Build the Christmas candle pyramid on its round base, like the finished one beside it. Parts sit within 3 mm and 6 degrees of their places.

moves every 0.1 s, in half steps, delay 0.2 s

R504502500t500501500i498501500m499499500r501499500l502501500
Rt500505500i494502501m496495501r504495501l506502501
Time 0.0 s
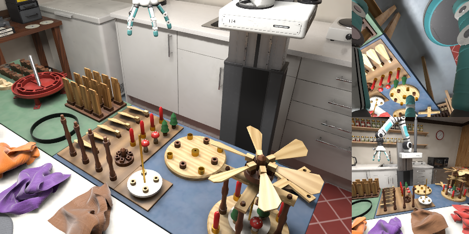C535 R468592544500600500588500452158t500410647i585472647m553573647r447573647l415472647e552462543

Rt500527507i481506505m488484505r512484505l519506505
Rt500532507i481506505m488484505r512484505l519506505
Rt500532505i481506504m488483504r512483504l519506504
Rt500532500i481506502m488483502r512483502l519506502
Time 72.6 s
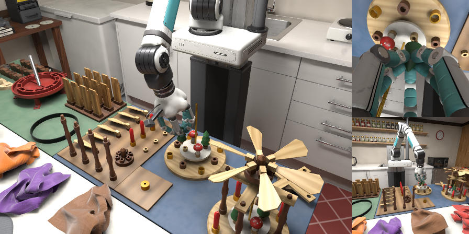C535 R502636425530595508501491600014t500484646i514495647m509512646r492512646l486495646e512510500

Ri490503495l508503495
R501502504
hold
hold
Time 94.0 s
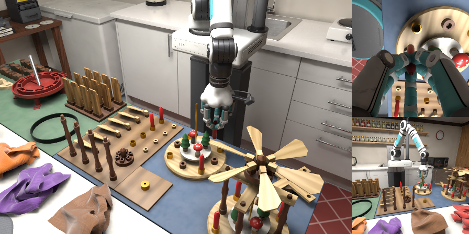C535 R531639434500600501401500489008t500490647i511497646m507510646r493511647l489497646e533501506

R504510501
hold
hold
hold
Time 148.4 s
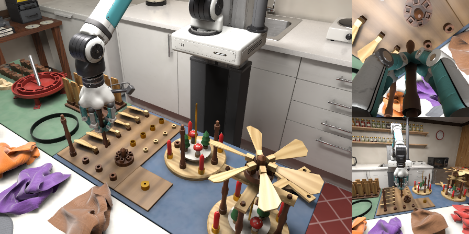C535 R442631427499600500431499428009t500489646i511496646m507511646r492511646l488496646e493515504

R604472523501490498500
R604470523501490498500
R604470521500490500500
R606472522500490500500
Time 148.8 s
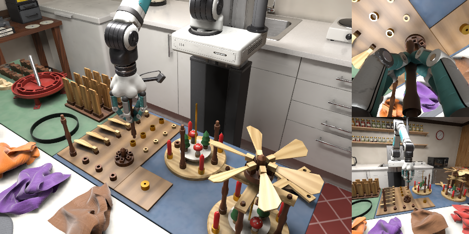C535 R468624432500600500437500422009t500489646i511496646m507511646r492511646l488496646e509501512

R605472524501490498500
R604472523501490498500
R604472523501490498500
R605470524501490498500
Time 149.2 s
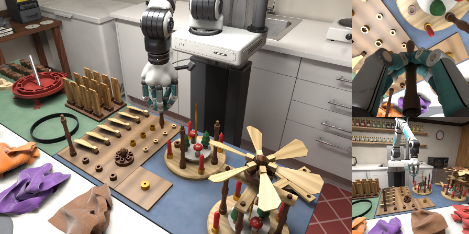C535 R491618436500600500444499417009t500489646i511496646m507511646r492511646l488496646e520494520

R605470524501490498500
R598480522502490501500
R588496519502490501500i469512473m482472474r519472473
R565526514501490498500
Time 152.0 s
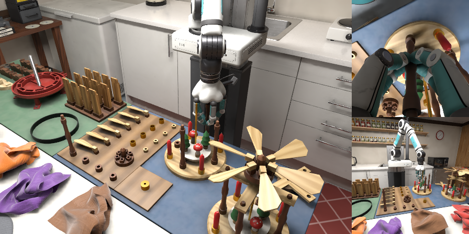C535 R523639442500600499459500409009t500489646i511496646m507511646r492511646l488496646e529497513

R499512502
R499508504
R501504504
hold
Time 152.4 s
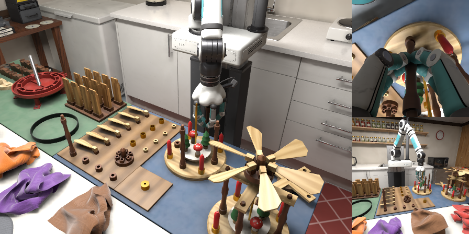C535 R523641442500600499459500409009t500489646i511496646m507511646r492511646l488496646e529498511

hold
Rt500520487i473511478m485475479r516475478l526510480
Rt500509495i488505492m493489492r508488492l512505493
Rt500499500i499500500m499500500r501500500l500501500
Ri501500500m500501500r500501500l499500500
hold
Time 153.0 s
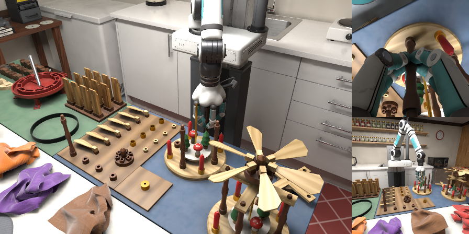C535 R523641442500600499459500409012t500488647i513496647m508512646r492512647l488496646e529498511

Rt500500499i500500499m500500499r500500499l500500499
Rt500498499i501500499m501501499r499501499l498500499
Rt500493499i506498499m504504499r496504499l494498499
Rt500491500i509497500m506506500r494506500l491497500
Rt500494501i507498500m504504501r496504500l494498501
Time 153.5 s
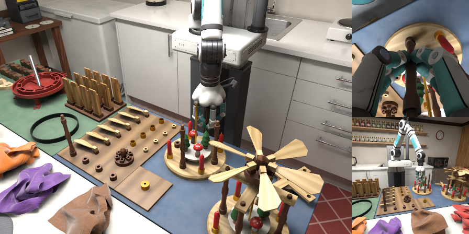C535 R523641442500600499459500409018t500484646i515495646m510515646r490514646l485495645e529498511

Ri503499501m501502501r499502501
hold
Rm499499500
Rm500499500l501500500
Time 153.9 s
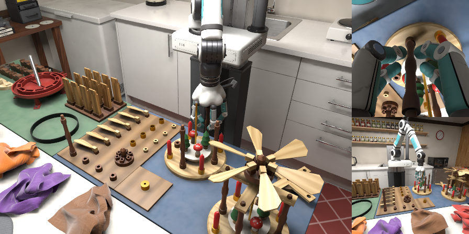C535 R523641442500600499459500409029t500478647i521493647m513519647r487518647l478493646e529498511

hold
hold
R499490502
R499476502
R501452504
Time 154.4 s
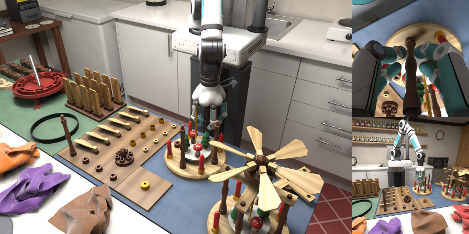C535 R523641442500600499459500409028t500478647i521493647m513518647r487518647l479493646e529498512

R501432504
R501418504
R499416502
R489424501
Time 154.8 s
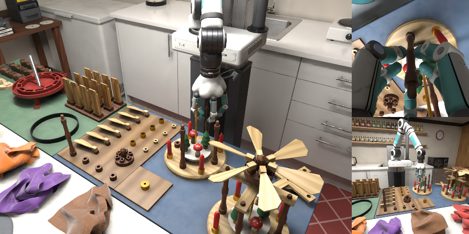C535 R523629442500600499459499409028t500478647i521493647m513518647r487518647l479493646e530493521

R473436501
R444460499
R418482495
R402498495
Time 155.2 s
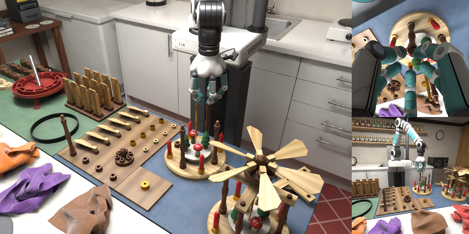C535 R518614442500600499459499409028t500478647i521493647m513518647r487518647l479493646e528490529

R397502496
R397504496
R397504496
R397504496
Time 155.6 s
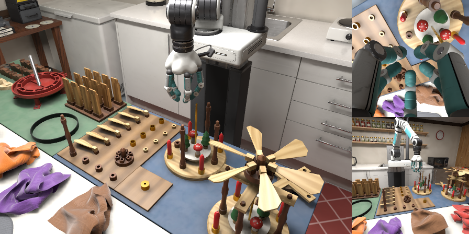C535 R500613440501600499459500409028t500478647i521493647m513518647r487518647l479493646e524491527

R397502496
R397502496
R398504494
R398504494
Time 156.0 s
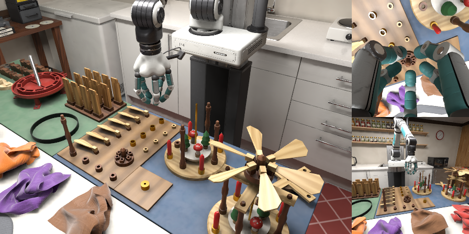C535 R474614438501600500459500409028t500478647i521493647m513518647r487518647l479493646e513495521

R397502496
R395502495
R397502496
R397504496
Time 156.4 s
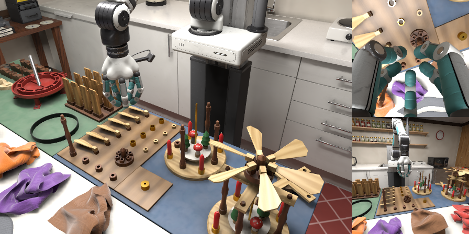C535 R452615436501600500459500409028t500478647i521493647m513518647r487518647l479493646e502501515

R397504496
R397502496
R399502496501500502500
R407506498
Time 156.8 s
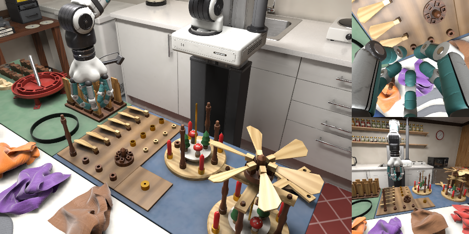C535 R429615434501600500459500409028t500478647i521493647m513518647r487518647l479493646e491511510

R421512498
R448514502
R474516503
R491510502
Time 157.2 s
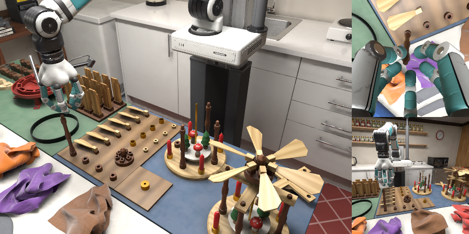C535 R410617433500600501459501409028t500478647i521493647m513518647r487518647l479493646e481522507

hold
hold
hold
hold
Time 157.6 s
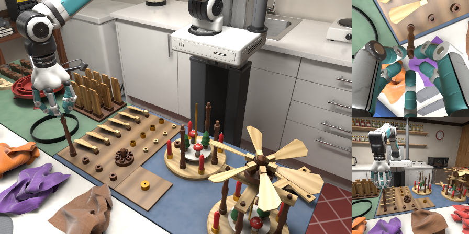C535 R407619433500600500459500409028t500478647i521493647m513518647r487518647l479493646e480524506

hold
R503500503
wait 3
R503520505
R503544505
R503568505
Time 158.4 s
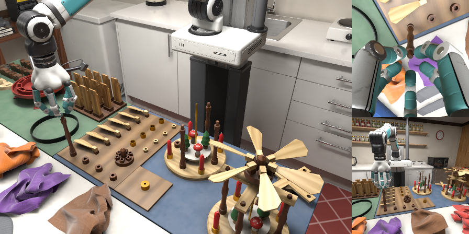C535 R407620432500600500459500409028t500478647i521493647m513518647r487518647l479493646e480524506

R501580502
R503582505
R503572505
R503550505498500499500
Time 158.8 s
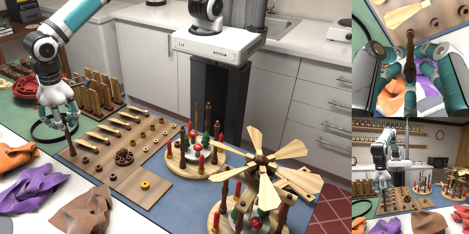C535 R407636432500600501459501409028t500478647i521493647m513518647r487518647l479493646e477531503

R503528505
R503512505
hold
hold
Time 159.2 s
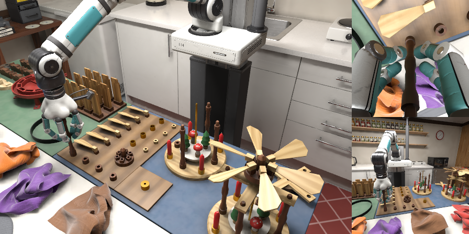C535 R407644433500600500459500409028t500478647i521493647m513518647r487518647l479493646e475534502

hold
Rt500504500i496501500m498497500r502496500l503501500
Rt500505500i494502500m497496500r503495500l504501500
Rt500505500m497496500r503495500l504501500
Rt500505500i494502499m497496500r504495499l504501500
Rt500505500i494502499m497496500r504495499l504502500
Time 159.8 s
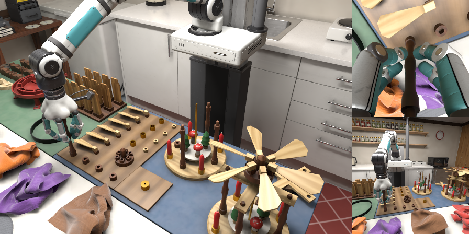C535 R407644432500600500459500409021t500482647i517494647m511515647r489515647l482494646e475534502

Rt500506500i495502500m497496500r503495500l505502500
Rt500501500i499500500m496495500r500500499l505502500
Rt500505497i493502496m496494496r505494496l506502497
Rt500515490i480506486m488484486r513482486l518506487
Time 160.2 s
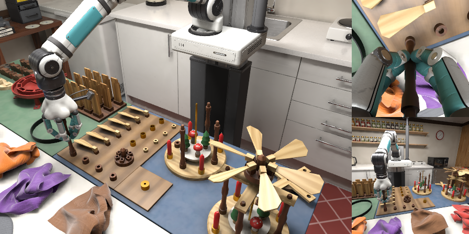C535 R407644432500600500459500409013t500486648i514496647m509512647r491512648l485495647e475534502

Rt500523484i470510476m482475476r519474477l529509477
Rt500525482i467511472m480473472r520472472l531510473
Rt500524483i468510474m481473474r520472473l530510475
hold
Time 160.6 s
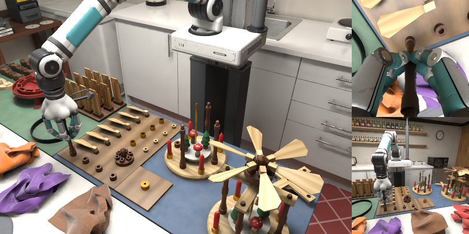C535 R407644432500600500459500409009t500488646i512496646m507510646r493511646l488496646e475534502

Rm481473474
hold
R503496503
R503488503
R507476504
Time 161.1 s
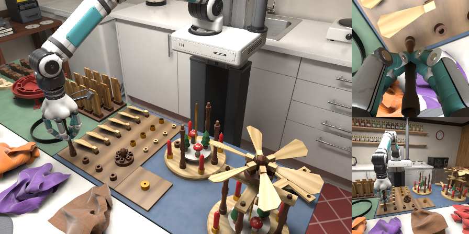C535 R407644432500600500459500409009t500488646i512496646m507510646r493511646l488496646e476534502

R515464506
R536462506
R565468506
R588474506
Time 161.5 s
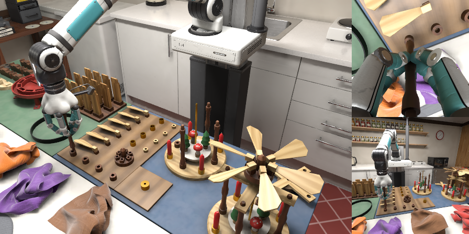C535 R411637433500600500459500409009t500488646i512496646m507510646r493511646l488496646e479528504

R602476508i468511474r518472474
R605478509
R605480509
R605480509
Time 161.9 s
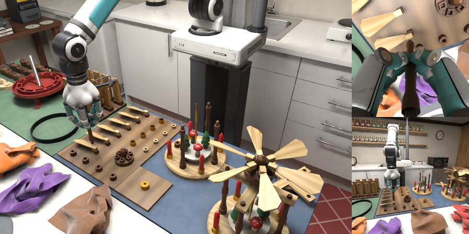C535 R429632434500600500459500409009t500488646i512496646m507510646r493511646l488496646e487518506

R605484509
R607490510
R607498510
R607504510
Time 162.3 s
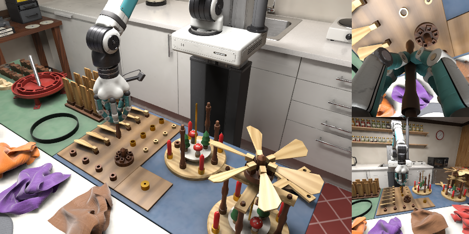C535 R455629435500600500459500409009t500488646i512496646m507510646r493511646l488496646e502505511

R607508510
R607508510
R607508512
R597512509
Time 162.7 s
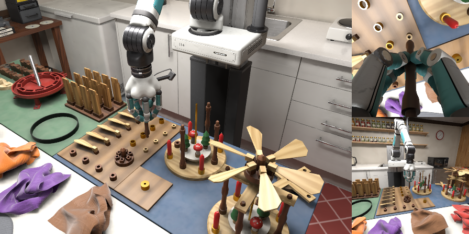C535 R478630436500600500459500409009t500488646i512496646m507510646r493511646l488496646e512500513

R581520509
R556524508
R530524504
R511518505
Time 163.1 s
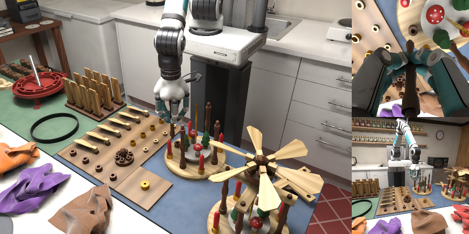C535 R496634438500600500459500409009t500488646i512496646m507510646r493511646l488496646e519498513

hold
hold
Rm481472473r518471473l529511475
hold
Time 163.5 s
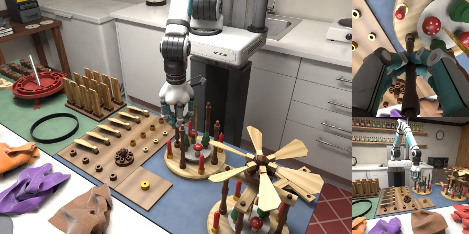C535 R497636438500600500459500409009t500488646i512496646m507510646r493511646l488496646e519499511

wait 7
R501500504
R501502504
R501504504
R501506504
R501506504
R501506504
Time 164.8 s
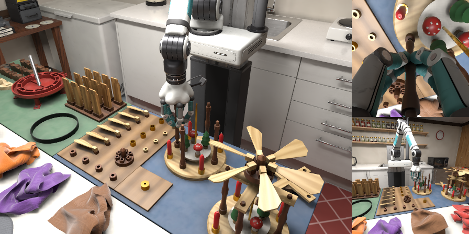C535 R497637438500600500459500409009t500488646i512496646m507510646r493511646l488496646e519499511

R501506504
R499506504
R499508502
R501510502
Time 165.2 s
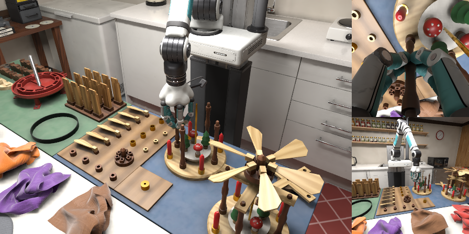C535 R497638438500600500459500409009t500488646i512496646m507510646r493511646l488496646e519500510

R501510504
R501510504
R499510504
hold
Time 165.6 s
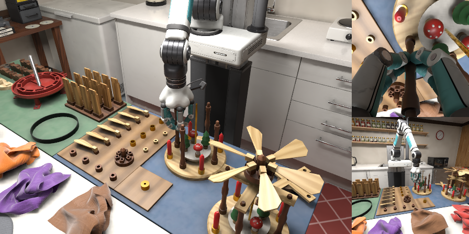C535 R497640438500600500459500409009t500488646i512496646m507510646r493511646l488496646e518501509

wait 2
R501500502t500515491i480507486m488482486r511481486l519508487
Rt500503499i496501498m498497498r502496498l504501498
Rt500499500i501500500m500501500r500501500l499500500
R501500504
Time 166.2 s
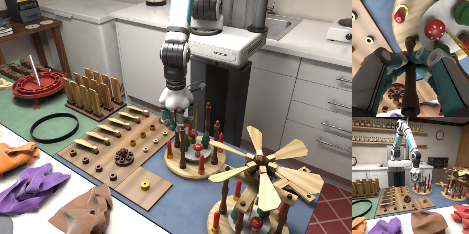C535 R497641438500600500459500409010t500487647i512496646m508511646r492511646l487496646e518501509

Rt500500499m500500499r500500499l500500499
Rt500499499i500500499m500500499r500500499l500500499
Rt500496499i503499499m502502499r498502499l497499499
Rt500492500i508497500m505506500r495505500l492498500
Rr495505500
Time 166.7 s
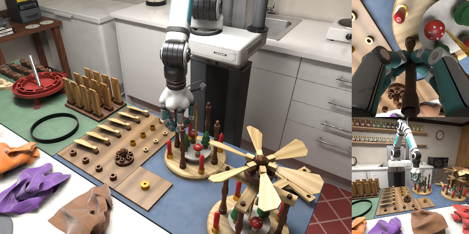C535 R497641438500600500459500409015t500485646i514496646m509512646r491513646l485495646e518501509

Rt500496501i505498501m503504501r497503501l496499501
hold
hold
hold
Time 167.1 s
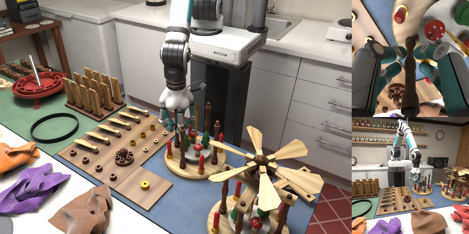C535 R497641438500600500459500409028t500478647i521493646m513518646r487518646l479493646e518501509

hold
R501484504
R501464504
R501434502
